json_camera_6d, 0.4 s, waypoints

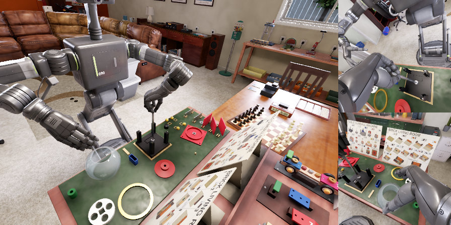R -313 76 596, 28 44 85, 78 42 -47, 96, tips 15 -12 123, 21 106 124, 4 106 125, -13 107 122, -28 104 102. L -73 -11 735, -8 81 59, 99 11 -2, 0, tips 18 -40 124, 24 -54 125, 6 -47 123, -10 -43 56, -22 -42 51. Base. Camera 680, 7 -80 -59
{"right": {"position": [-0.313, 0.076, 0.596], "rotation": [0.563, -0.795, 0.226, 0.778, 0.417, -0.470], "gripper": 0.096, "thumb": [0.015, -0.012, 0.123], "index": [0.021, 0.106, 0.124], "middle": [0.004, 0.106, 0.125], "ring": [-0.013, 0.107, 0.122], "little": [-0.028, 0.104, 0.102]}, "left": {"position": [-0.073, -0.011, 0.735], "rotation": [0.084, -0.583, 0.808, 0.994, 0.110, -0.024], "gripper": 0.000, "thumb": [0.018, -0.040, 0.124], "index": [0.024, -0.054, 0.125], "middle": [0.006, -0.047, 0.123], "ring": [-0.010, -0.043, 0.056], "little": [-0.022, -0.042, 0.051]}, "base": [0.000, 0.000, 0.000]}

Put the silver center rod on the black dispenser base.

{"right": {"position": [-0.314, 0.076, 0.596], "rotation": [0.562, -0.796, 0.226, 0.778, 0.416, -0.471], "gripper": 0.096, "thumb": [0.015, -0.012, 0.123], "index": [0.021, 0.106, 0.124], "middle": [0.004, 0.106, 0.125], "ring": [-0.013, 0.107, 0.122], "little": [-0.028, 0.104, 0.102]}, "left": {"position": [-0.075, -0.012, 0.733], "rotation": [0.554, -0.470, 0.688, 0.831, 0.372, -0.415], "gripper": 0.001, "thumb": [0.017, -0.054, 0.118], "index": [0.022, -0.046, 0.122], "middle": [0.005, -0.045, 0.121], "ring": [-0.010, -0.043, 0.056], "little": [-0.022, -0.041, 0.052]}, "base": [0.000, 0.000, 0.000]}
